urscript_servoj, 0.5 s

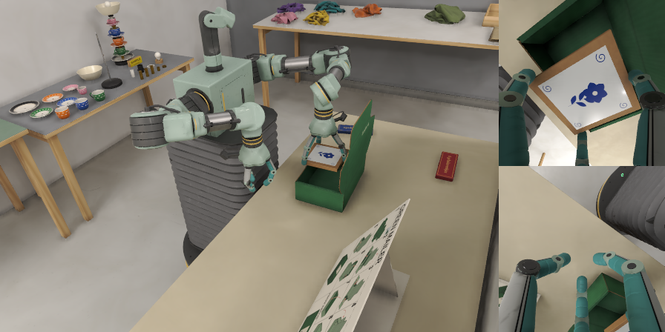R joints 132 57 -125 131 -99 92 124, 361 -270 149, 0 1 -100, -6 100 1, 40, tips 0 -28 146, 24 14 146, -24 14 146. L joints 101 13 -92 96 -114 108 52, 466 -4 130, 0 0 -100, 100 6 0, 142, tips 0 82 146, 72 -41 146, -68 -39 147. Torso joints 255. Base. Camera 904 -1035 878, -49 66 -58, 84 54 -8
servoj([2.3113, 0.9867, -2.1798, 2.2803, -1.7289, 1.6072, 2.1657]) # right
rq_move(183) # right
set_thumb([0.000, -0.028, 0.146]) # right
set_index([0.024, 0.014, 0.146]) # right
set_middle([-0.024, 0.014, 0.146]) # right
servoj([1.7614, 0.2260, -1.6098, 1.6743, -1.9936, 1.8851, 0.8991]) # left
rq_move(0) # left
set_thumb([0.000, 0.082, 0.146]) # left
set_index([0.072, -0.041, 0.146]) # left
set_middle([-0.068, -0.039, 0.147]) # left
set_torso([0.255])
set_base([0.000, 0.000, 0.0000])

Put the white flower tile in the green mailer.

set_thumb([0.000, -0.029, 0.146]) # right
set_index([0.025, 0.014, 0.146]) # right
servoj([1.6435, 0.2153, -1.6711, 1.6061, -2.0640, 1.7855, 0.8880]) # left
rq_move(20) # left
set_thumb([-0.001, 0.066, 0.150]) # left
set_index([0.049, -0.029, 0.152]) # left
set_middle([-0.043, -0.026, 0.152]) # left
